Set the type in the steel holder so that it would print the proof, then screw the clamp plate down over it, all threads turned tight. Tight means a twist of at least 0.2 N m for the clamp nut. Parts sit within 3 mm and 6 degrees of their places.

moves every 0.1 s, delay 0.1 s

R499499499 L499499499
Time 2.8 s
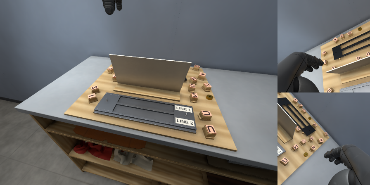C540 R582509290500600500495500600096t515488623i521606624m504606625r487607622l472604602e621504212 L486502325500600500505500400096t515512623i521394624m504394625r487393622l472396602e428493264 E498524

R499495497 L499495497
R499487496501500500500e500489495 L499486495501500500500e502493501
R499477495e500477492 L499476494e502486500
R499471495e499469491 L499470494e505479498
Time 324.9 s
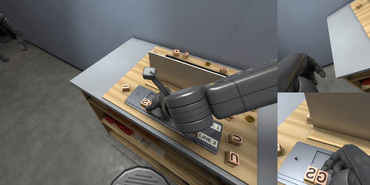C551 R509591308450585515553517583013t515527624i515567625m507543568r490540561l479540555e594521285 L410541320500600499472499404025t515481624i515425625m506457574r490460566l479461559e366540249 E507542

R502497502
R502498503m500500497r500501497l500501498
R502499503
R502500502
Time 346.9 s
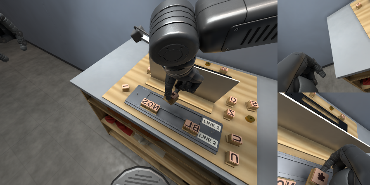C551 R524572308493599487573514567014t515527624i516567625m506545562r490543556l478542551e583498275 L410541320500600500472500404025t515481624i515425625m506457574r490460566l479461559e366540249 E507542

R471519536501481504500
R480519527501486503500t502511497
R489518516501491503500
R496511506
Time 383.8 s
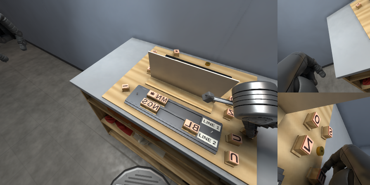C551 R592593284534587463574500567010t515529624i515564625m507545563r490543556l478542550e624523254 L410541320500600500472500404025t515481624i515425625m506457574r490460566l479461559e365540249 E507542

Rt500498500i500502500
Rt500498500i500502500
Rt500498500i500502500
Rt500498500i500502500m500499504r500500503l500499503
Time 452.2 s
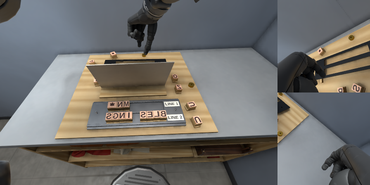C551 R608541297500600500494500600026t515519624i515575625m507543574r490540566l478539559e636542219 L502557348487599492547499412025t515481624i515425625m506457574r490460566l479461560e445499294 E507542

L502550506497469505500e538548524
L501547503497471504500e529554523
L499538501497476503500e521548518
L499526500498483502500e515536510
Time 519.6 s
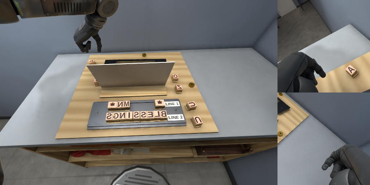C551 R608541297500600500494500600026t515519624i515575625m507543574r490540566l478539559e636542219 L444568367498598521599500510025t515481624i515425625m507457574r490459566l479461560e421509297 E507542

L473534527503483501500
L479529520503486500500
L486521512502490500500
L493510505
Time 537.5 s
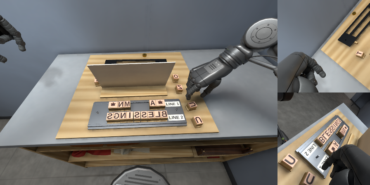C551 R550583312500600500403500478026t515519624i515575625m507543574r490540566l478539559e624543264 L409541319500600500472500404025t515481624i515425625m506457574r491460565l479461560e365541248 E507542

hold
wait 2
R502499499
L503499498
hold
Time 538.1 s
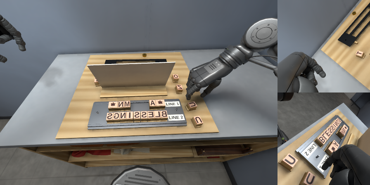C551 R551583312500600500403500478026t515519624i515575625m507543574r490540566l478539559e624543264 L410541319500600500472500404025t515481624i515425625m506457574r491460565l479461560e365541248 E507542

R501500499
hold
hold
R500507496e502500497
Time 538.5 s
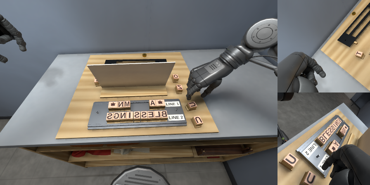C551 R551583312500600500403500478026t515519624i515575625m507543574r490540566l478539559e624543264 L410541319500600500472500404025t515481624i515425625m506457574r491460565l479461560e365541248 E507542

R499515494e503503496
R500520494e504506495
R500519495
R500516496
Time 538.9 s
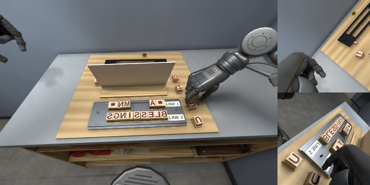C551 R551588311500600500403500478026t515519624i515575625m507543574r490540566l478539559e624544263 L410541319500600500472500404025t515481624i515425625m506457574r491460565l479461560e365541248 E507542

R500511498t500503500i500497500
R501506499t500504500
R501503499t500508499i501493499m500500498r500500498l501501499
Rt500501500i500499500m500500501r500500501l501500500
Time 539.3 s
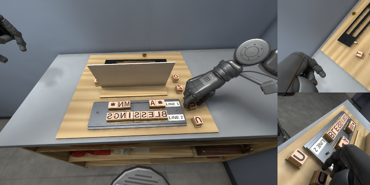C551 R551594310500600500403500478021t515522624i515572625m507543574r490540566l478539559e625546262 L410541319500600500472500404025t515481624i515425625m506457574r491460565l479461560e365541248 E507542

Rr500500501
Rt499501500i499499500l500500501
Rt500504500i500496500
Rt500505500
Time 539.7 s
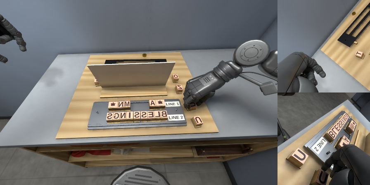C551 R551594310500600500403500478018t515524624i515570625m507543575r490540566l479539559e625546262 L410541319500600500472500404025t515481624i515425625m506457574r491460565l479461560e365541248 E507542

Ri500496500
Rt500503499m500501499r500500499
Rt500507498i501492498m500500497r500500497l500500498
Rt501510497i502489497m500500497l501500497
Rm500500497r500500497
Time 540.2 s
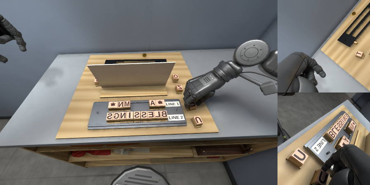C551 R551594310500600500403500478014t515527624i515568625m507544573r490540565l478539559e625546262 L410541319500600500472500404025t515481624i515425625m506457574r491460565l479461560e365541248 E507542

Rt501511498m500500497r500500497l501501497
R500498500m500500497r500500497
R500495500m500500497r500500497l500500498
R500488499i501490497m500500497r500500497l500500498
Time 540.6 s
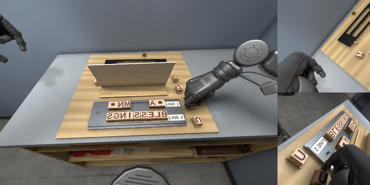C551 R550594310500600500403500478013t515527624i516567625m507543569r490540561l479540555e625546262 L410541319500600500472500404025t515481624i515425625m506457574r491460565l479461560e365541248 E507542

R501480498
R501475498500503500500m500500497r500501497l500501498
R500474498500506500500
R495477495499512500500e503489493
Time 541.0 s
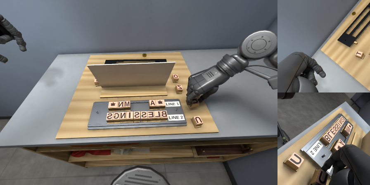C551 R550587310500600500402500479013t515527624i516567625m507543566r490540558l479540553e625544262 L410541319500600500472500404025t515481624i515425625m506457574r491460565l479461560e365541248 E507542

R491482493498516500500t501511497i501490498m500501498r500501499l500501499e504488491
R487488493498519500500e503489492
R484491493498519500500
R482493494499519500500i501489497r499502499
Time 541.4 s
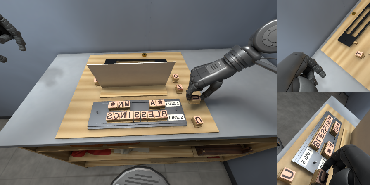C551 R547579308500600498400500500014t515528624i515568625m507544563r490541557l478541551e626539259 L410541319500600500472500404025t515481624i515425625m506457574r491460565l479461560e365541248 E507542

R481495495499519499500
R481496496498520499500
R481497497498520500500
R480498497498520500500
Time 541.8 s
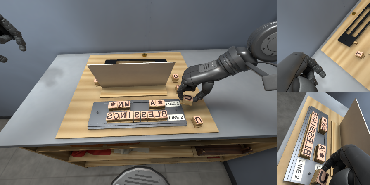C551 R539577306501600495404502527014t515527624i515567625m507544563r490543556l478542551e625536259 L410541319500600500472500404025t515481624i515425625m506457574r491460565l479461560e365541248 E507542

R480498497498519499500e491481507
R480498498498519498500e488479510
R480498498499520498500
R480499499499520499500
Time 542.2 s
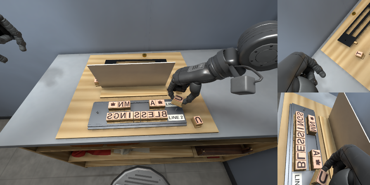C551 R530577305501600492417505555014t515527624i515567625m507544563r490543556l478542551e620527264 L410541319500600500472500404025t515481624i515425625m506457574r491460565l479461560e365541248 E507542

R481499500498520499500
R481499500498520498500
R481499500499520498500
R480500501499520498500e472477516
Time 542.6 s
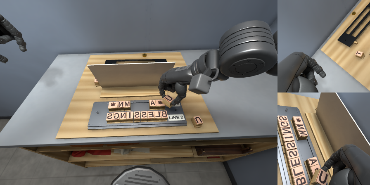C551 R521577305501599490436508576014t515527624i515567625m507544563r490543556l478542551e611519270 L410541319500600500472500404025t515481624i515425625m506457574r491460565l479461560e365541248 E507542

R480500502498520498500e469477516 L501498499
R480500503498519498500
R481501503498519498500
R482502504499520498500
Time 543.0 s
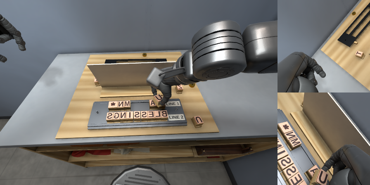C551 R513577306501599487459512591014t515527624i515567625m507544563r490543556l478542551e598511276 L410540319500600500472500404025t515481624i515425625m506457574r491460565l479461560e365541248 E507542

R483503506499520497500
R485504507499518497500
R487507507498517497500
R493509506499513498500e476495508
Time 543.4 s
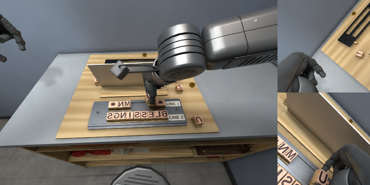C551 R507578308501599485482515597014t515527624i515567625m507544563r490543556l478542551e587507280 L410540319500600500472500404025t515481624i515425625m506457574r491460565l479461560e366541248 E507542

R498511504500507499500
R501506502500503500500
R501502499
hold
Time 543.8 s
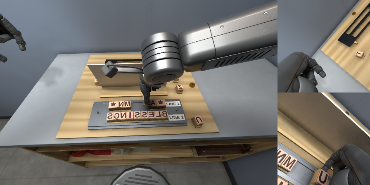C551 R505582310501599484496516599014t515527624i515567625m507544563r490543556l478542551e581507283 L411541319500600500472500404025t515481624i515425625m506457574r491460565l479461560e366541248 E507542

hold
hold
R500505499
R500512499500499500500
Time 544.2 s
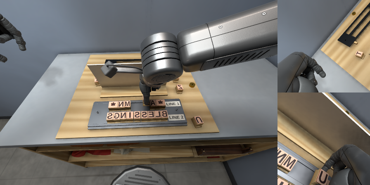C551 R504583310501599484496516599014t515527624i515567625m507544563r490543556l478542551e581507283 L410541319500600500472500404025t515481624i515425625m506457574r491460565l479461560e366541248 E507542

R501515498
R502513499
R503510499
R503507499t500510498m500501500
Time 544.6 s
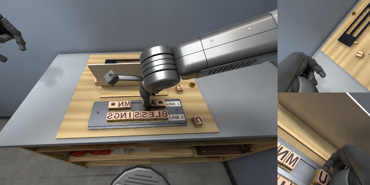C551 R504589310501599483495517598014t515527624i515567625m507544563r490543556l478542551e580509285 L410541319500600500472500404025t515481624i515425625m506457574r491460565l479461560e366541248 E507542

R503503500
hold
R502499501
R501499502
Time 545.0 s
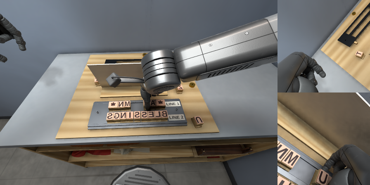C551 R505590310501599484495517598014t515527624i515567625m507545563r490543556l478542551e580511286 L410541319500600500472500404025t515481624i515425625m506457574r491460565l479461560e366541248 E507542

R501499502
R501500501
R501501499503500500500
R501501498506500501500
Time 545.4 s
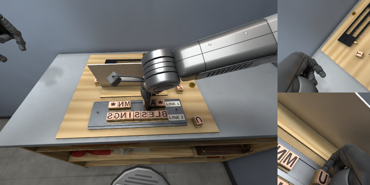C551 R505590311501599485495515599015t515526624i515567625m507545563r490543556l478542551e580511286 L410541319500600500472500404025t515481624i515425625m506457574r491460565l479461560e366541248 E507542

R501501497507500501500t500512497e496494498
R501501496506500501500t500509498i501493499
R501500496506500500500t500503500i500498500
R500500496505500500500t500499500i500500499
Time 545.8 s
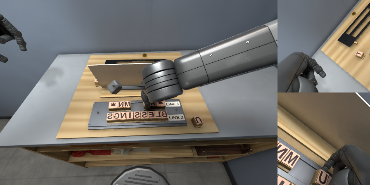C551 R505591310500600494495506600015t514526624i515568625m507545563r490543556l478542551e579509285 L410541319500600500472500404025t515481624i515425625m506457574r491460565l479461560e366541248 E507542

R500500498504500500500t500498500i500501500
Rt500498500i500501500
R501499500t500498500i500502500
Rt500496500i500503500
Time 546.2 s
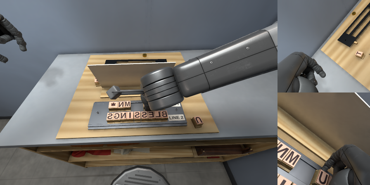C551 R505592310500600497495503600018t514524625i515569625m507545563r490543556l478542551e579509285 L410541319500600500472500404025t515481624i515425625m506457574r491460565l479461560e366541248 E507542

Rm500499503r500498502l500499502
Rm500498507r500499504l501498503
Rt501499500i501501500m500498507r501497504l501498505
R501494499t501499500i500501500m500500505r501498503
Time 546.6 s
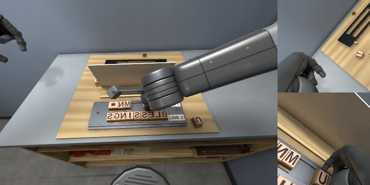C551 R505592310500600497495503600022t514521625i515572625m507544568r490542559l478540554e579509285 L410541319500600500472500404025t515481624i515425625m506457574r491460565l479461560e366541248 E507542

R501484499r500499503
R502478497500493500500t500498500i500502501m500500502r500500502l500500502
R505478493500482500500m499500502r500500502
R509481488500472501500m499500502r500500502l500500502e537501482
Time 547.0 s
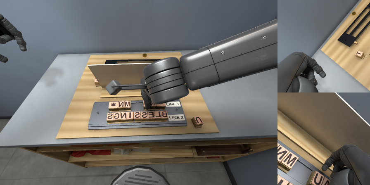C551 R506586310501600497488503599024t515520625i515574626m507544572r490540562l478539557e581507283 L410541319500600500472500404025t515481624i515425625m506457574r491460565l479461560e366541248 E507542

R512483485500466502500i500501500m500500502r500500502e543507479
R514484484500464502500r500500502e545512478
R514485483501462501500m500500501r500500502l501500501
R514486483501462501500
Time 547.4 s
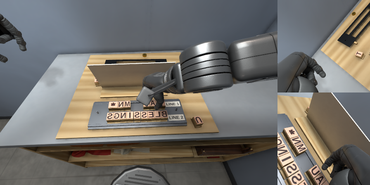C551 R510579304500600497444502583025t515519625i515575626m506543574r490540565l478539559e598509275 L410541319500600500472500404025t515481624i515425625m506457574r491460565l479461560e365541248 E507542

R515487484500462501500
R517487486500462501500
R519488485500461501500
R520489486500462501500
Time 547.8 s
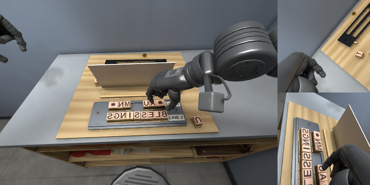C551 R516574298500600498409501542025t515519625i515575626m506543574r490540566l479539560e613519269 L410541319500600500472500404025t515481624i515425625m506457574r491460565l479461560e365541248 E507542

R520490486500462500500
R521491488501461500500e505520502
R523493489500461500500e503517504
R525495491500462500500e501514505
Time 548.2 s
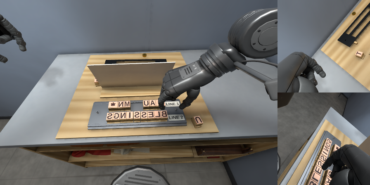C551 R525569292500600499401500483025t515519625i515575626m506543574r490540566l479539560e618531268 L410541319500600500472500404025t515481624i515425625m506457574r491460565l479461560e365541248 E507542

R526498494500462500500e496511509
R526501497500461500500e494512512
R525505499500462500500e490511515
R524507502500462499500e489507515
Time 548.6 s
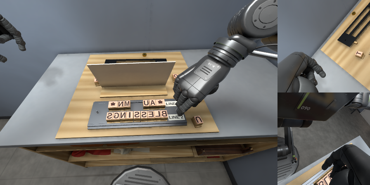C551 R534569291499600499420498440025t515519625i515575626m506543574r490540566l479539560e617535270 L410541319500600500472500404025t515481624i515425625m506457574r491460565l479461560e365541248 E507542

R524510504501462499500
R522512505501462499500
R520515506501461499500
R517518505500462498500e486506515
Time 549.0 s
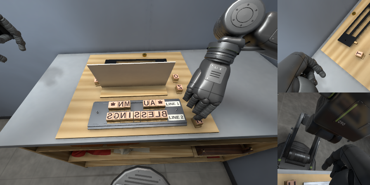C551 R543573293498600500462499408025t515519625i515575626m506543574r490540566l479539560e613539276 L410541319500600500472500404025t515481624i515425625m506457574r491460565l479461560e365541248 E507542

R514519504500464499500e486495512
R510517501501469499500e489486507
R506514500501476499500e491486505
R503509499501485499500e494490503
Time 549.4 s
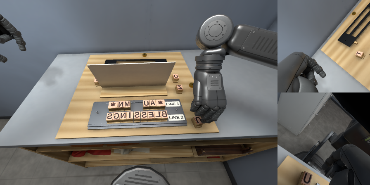C551 R548581294499600499508499400025t515519625i515575626m506543574r490540566l479539560e608539280 L410541319500600500472500404025t515481624i515425625m506457574r491460565l479461560e365541248 E507542

R502504499
hold
R501499499500500500500
hold
R501500499
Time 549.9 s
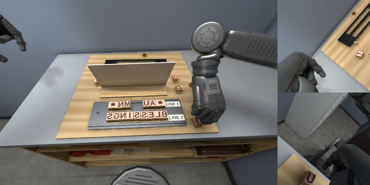C551 R549583294500600500517500402025t515519625i515575626m506543574r490540566l479539560e606536281 L410541319500600500472500404025t515481624i515425625m506457574r491460565l479461560e365541248 E507542

R503507498e502498498
R506515497e504497496
R506519497e504501497
R505518498e504505498
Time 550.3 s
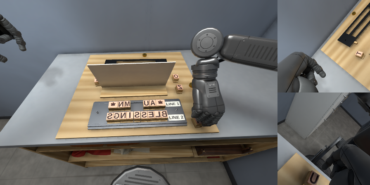C551 R550588294500600500517500402025t515519625i515575626m506543574r490540566l479539560e607536280 L410541319500600500472500404025t515481624i515425625m506457574r491460565l479461560e365541248 E507542

R503515499
R502511499t500503500i500496500
R501507499t500505499i500494499
R501504499t500502500i500497500
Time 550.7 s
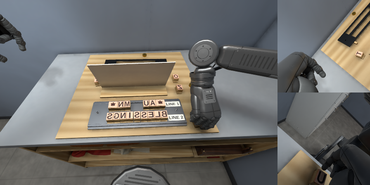C551 R551593294500600500517500402021t515522624i515572626m506543574r490540566l479539560e608538280 L410541319500600500472500404025t515481624i515425625m506457574r491460565l479461560e365541248 E507542

Rt500501500i500499500
hold
Rt500502500i500496500
Rt500505500i500494500
hold
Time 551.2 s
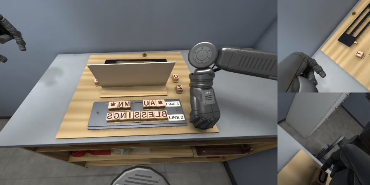C551 R551594294500600500517500402020t515523624i515571626m506543574r490540566l479539560e608539281 L410541319500600500472500404025t515481624i515425625m506457574r491460565l479461560e365541248 E507542

Rt500501500i500498500
Rt500503499i500494498
Rt501508498i501490497m500500497r500501498l500500498
Rt501511497i501488497r500500497
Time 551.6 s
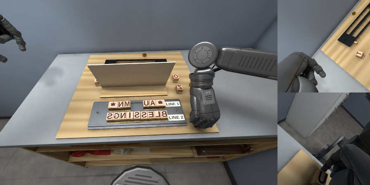C551 R551594294500600500517500402016t515525624i515567626m506543574r490540566l479539560e608539281 L410541319500600500472500404025t515481624i515425625m506457574r491460565l479461560e365541248 E507542

Rt501512497i501490497m500500497l501500497
Rm500500497r500500497
R501498499i502489497m500500497r500500497l501500497
R501495499m500500497r500500497
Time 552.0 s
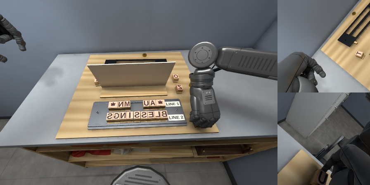C551 R551594294500600500517500402014t515526624i515566625m506544570r491540562l479539557e608539281 L410541319500600500472500404025t515481624i515425625m506457574r491460565l479461560e365541248 E507542

R501487499
R501479499m500500497r499500497l500500498e499484497
R501476499500503500500e499474494
R500476499500507500500m500500497r500501498l500501498
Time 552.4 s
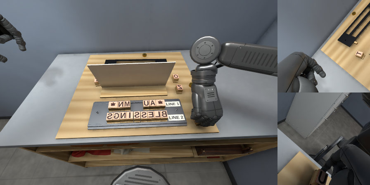C551 R551589294500600500517500402014t515526624i515566625m506544567r491540559l479539554e608536280 L410541319500600500472500404025t515481624i515425625m506457574r491460565l479461560e365541248 E507542

R497480499499513500500
R495485500499517500500
R492490500499520500500m500501499r499501499l500501499
R490492500499520500500e502494497
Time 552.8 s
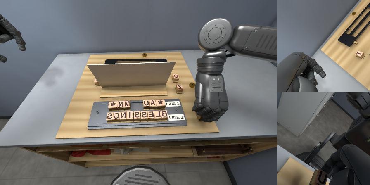C551 R549580294500600499497499400014t515526624i515566625m506544564r491541557l479540552e609529277 L410541319500600500472500404025t515481624i515425625m506457574r491460565l479461560e365541248 E507542

R488494501499520500500e502497497
R488495501499520500500m500501499r500502499l500501499e502500498
R488496501499520500500e503502498
R488496501500520500500
